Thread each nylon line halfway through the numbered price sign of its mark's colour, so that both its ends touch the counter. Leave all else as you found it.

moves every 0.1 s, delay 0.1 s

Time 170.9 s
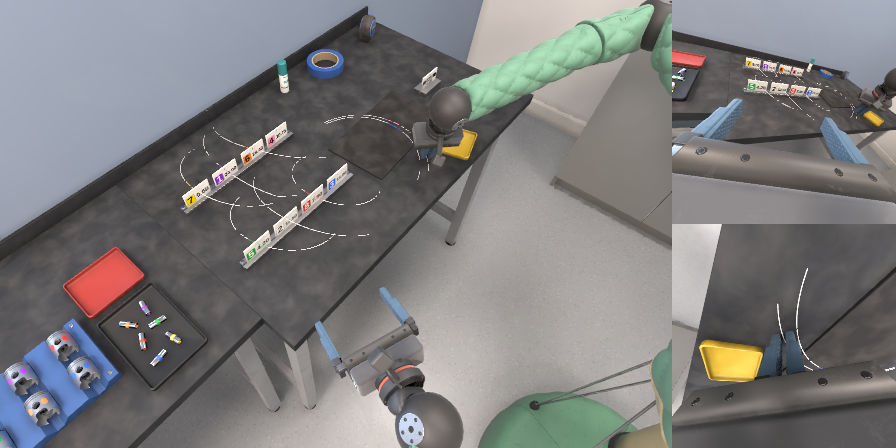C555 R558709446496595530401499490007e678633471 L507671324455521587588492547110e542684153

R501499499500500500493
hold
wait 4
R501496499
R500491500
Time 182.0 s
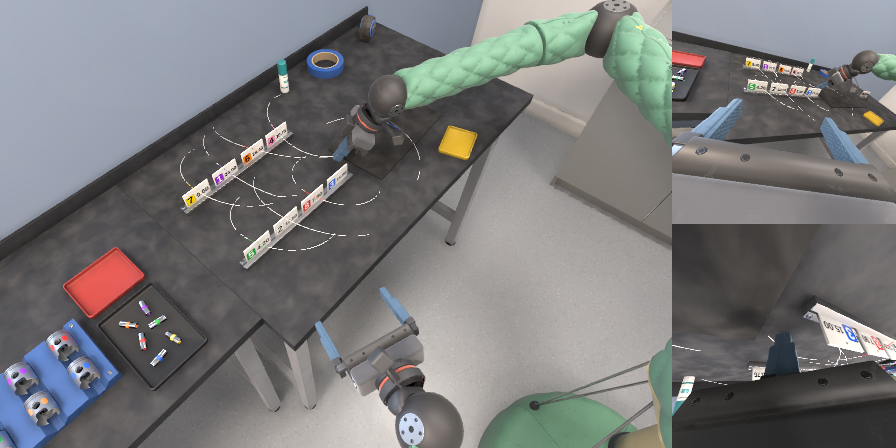C555 R502704438447585496506499400000e653637471 L507671324455521587588492547110e542685153

hold
R502499499500499500540
R501498499500500500540
R501498499500500500540
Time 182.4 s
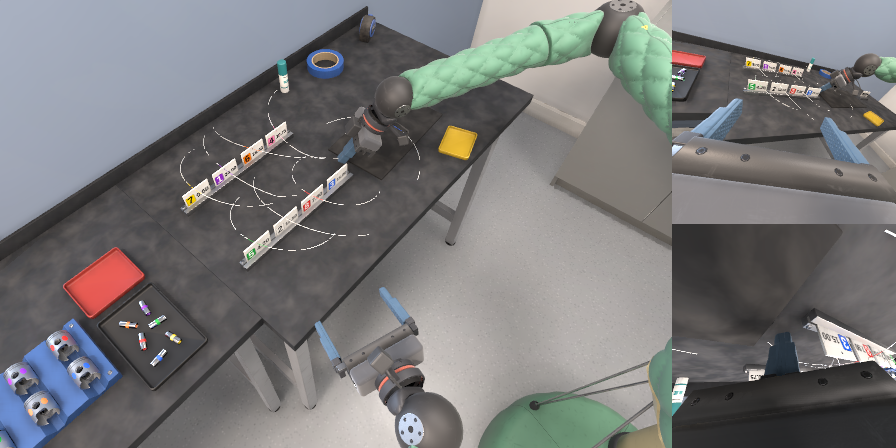C555 R503705438447584494510499400000e654637471 L507671324455521587588492547110e542685153

R501498499500500500538
hold
hold
hold
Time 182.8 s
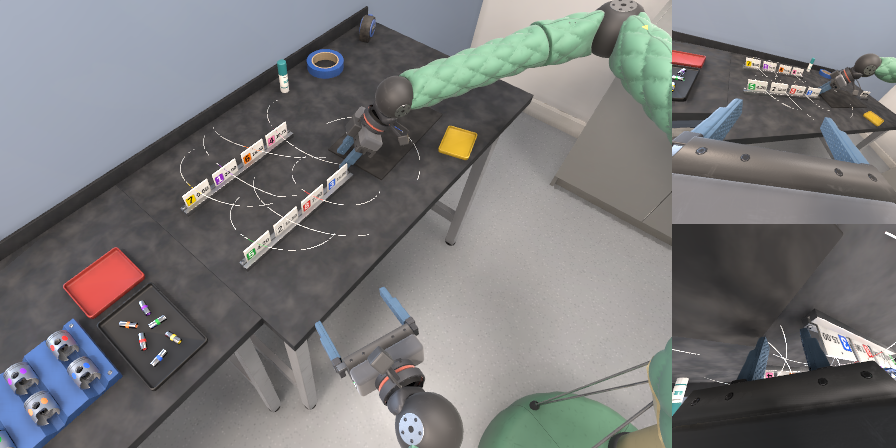C555 R503705438447584494509499400044e654637471 L507671324455521587588492547110e542685153

hold
R501491499e493496499
R502484499500501500500e496493500
R503472499500503500500
R505465499499505500464
R507463499499508500500
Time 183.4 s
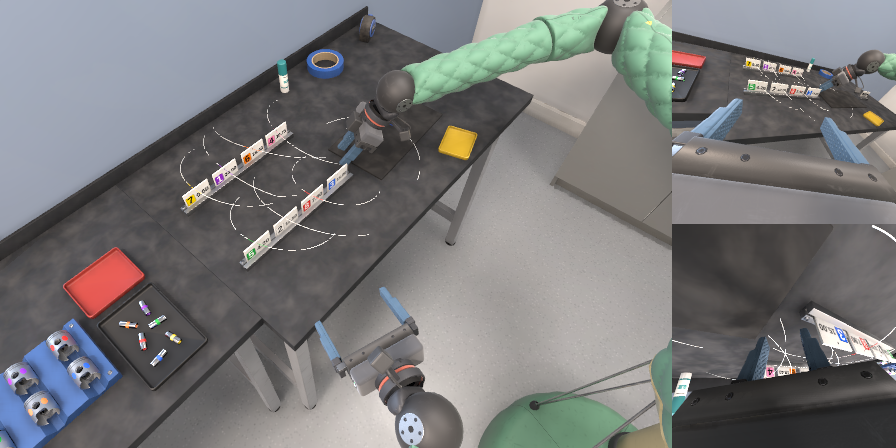C555 R504697438446584496507499400044e656634471 L507671324455521587588492547110e542684153

R511471499499511499500
R514482499498514498500
R517491500498517498500
R518498500498519498500
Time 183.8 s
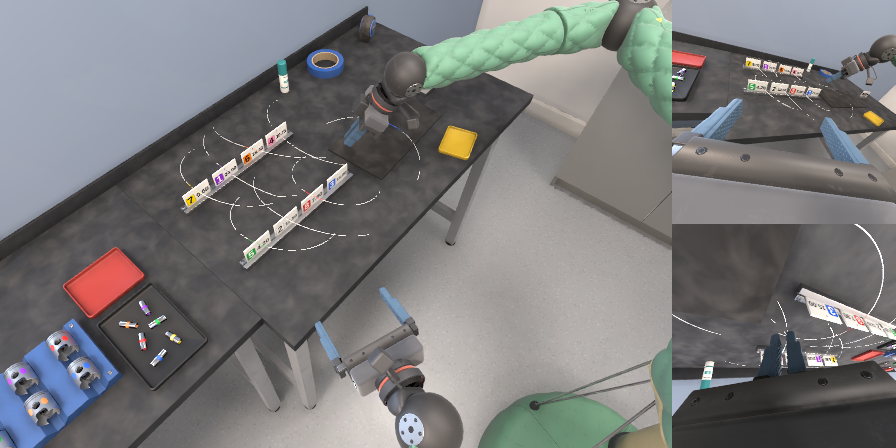C555 R509688438448585502490496401007e659633471 L507671324455521587588492547110e542684153

R519500499498519498500
R519500499498519498500
R520500499498519497500
R520500500498520497500
